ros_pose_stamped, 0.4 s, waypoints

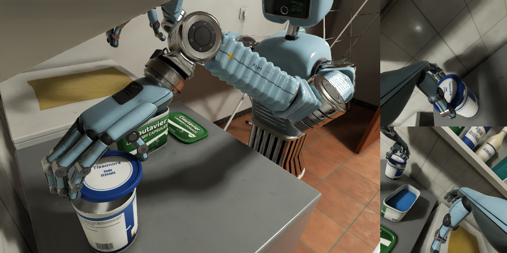R 553 -229 258, 0 0 -100, 100 0 0, 108, tips 16 9 119, 25 170 118, 7 170 118, -12 171 113, -28 167 91. L 815 143 165, -2 3 -100, -100 3 2, 107, tips 16 -27 127, 25 -149 127, 6 -151 128, -11 -145 122, -28 -147 107. Camera 891 444 434, -53 -65 -54, -79 61 4
right_pose: {position: {x: 0.5530, y: -0.2292, z: 0.2576}, orientation: {x: 0.707, y: 0.707, z: -0.001, w: 0.000}}
right_gripper: {position: 0.1080}
right_thumb: {thumb_x: 0.0159, thumb_y: 0.0090, thumb_z: 0.1189}
right_index: {index_x: 0.0251, index_y: 0.1700, index_z: 0.1176}
right_middle: {middle_x: 0.0067, middle_y: 0.1703, middle_z: 0.1180}
right_ring: {ring_x: -0.0116, ring_y: 0.1711, ring_z: 0.1128}
right_little: {little_x: -0.0283, little_y: 0.1671, little_z: 0.0907}
left_pose: {position: {x: 0.8149, y: 0.1431, z: 0.1652}, orientation: {x: -0.697, y: 0.717, z: 0.019, w: 0.003}}
left_gripper: {position: 0.1067}
left_thumb: {thumb_x: 0.0162, thumb_y: -0.0270, thumb_z: 0.1265}
left_index: {index_x: 0.0250, index_y: -0.1494, index_z: 0.1268}
left_middle: {middle_x: 0.0063, middle_y: -0.1510, middle_z: 0.1275}
left_ring: {ring_x: -0.0113, ring_y: -0.1446, ring_z: 0.1221}
left_little: {little_x: -0.0280, little_y: -0.1472, little_z: 0.1066}

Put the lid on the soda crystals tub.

right_pose: {position: {x: 0.5525, y: -0.2291, z: 0.2583}, orientation: {x: 0.706, y: 0.708, z: -0.001, w: 0.000}}
right_thumb: {thumb_x: 0.0160, thumb_y: 0.0088, thumb_z: 0.1191}
right_index: {index_x: 0.0250, index_y: 0.1699, index_z: 0.1176}
right_middle: {middle_x: 0.0066, middle_y: 0.1705, middle_z: 0.1182}
right_ring: {ring_x: -0.0115, ring_y: 0.1705, ring_z: 0.1129}
right_little: {little_x: -0.0288, little_y: 0.1674, little_z: 0.0905}
left_pose: {position: {x: 0.8242, y: 0.1423, z: 0.1650}, orientation: {x: -0.707, y: 0.707, z: 0.017, w: 0.011}}
left_gripper: {position: 0.1032}
left_thumb: {thumb_x: 0.0162, thumb_y: -0.0283, thumb_z: 0.1271}
left_index: {index_x: 0.0247, index_y: -0.1462, index_z: 0.1282}
left_middle: {middle_x: 0.0064, middle_y: -0.1506, middle_z: 0.1272}
left_ring: {ring_x: -0.0113, ring_y: -0.1449, ring_z: 0.1222}
